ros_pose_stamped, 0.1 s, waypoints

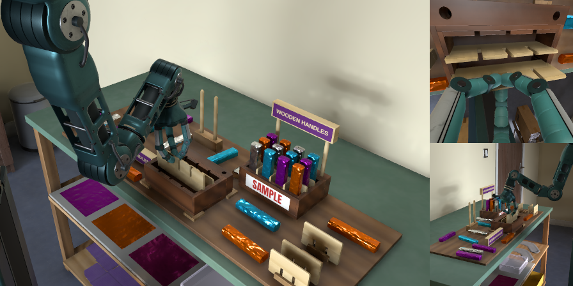R 320 255 123, 9 -27 -96, 1 -96 27, 2, tips 0 -8 150, 6 3 151, -12 7 153. Base. Camera 141 -757 834, 23 81 -55, 97 -26 2
pose: {position: {x: 0.3202, y: 0.2549, z: 0.1235}, orientation: {x: 0.990, y: 0.008, z: 0.042, w: 0.136}}
gripper: {position: 0.0022}
thumb: {thumb_x: 0.0000, thumb_y: -0.0078, thumb_z: 0.1501}
index: {index_x: 0.0057, index_y: 0.0033, index_z: 0.1513}
middle: {middle_x: -0.0120, middle_y: 0.0069, middle_z: 0.1526}
base: {forward: 0.0000, left: 0.0000, turn_left: 0.000}

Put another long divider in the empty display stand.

pose: {position: {x: 0.3204, y: 0.2551, z: 0.1162}, orientation: {x: 0.990, y: 0.008, z: 0.044, w: 0.137}}
gripper: {position: 0.0000}
thumb: {thumb_x: 0.0000, thumb_y: 0.0006, thumb_z: 0.1462}
index: {index_x: -0.0090, index_y: -0.0054, index_z: 0.1418}
middle: {middle_x: 0.0057, middle_y: -0.0029, middle_z: 0.1421}
base: {forward: 0.0010, left: 0.0000, turn_left: -0.001}
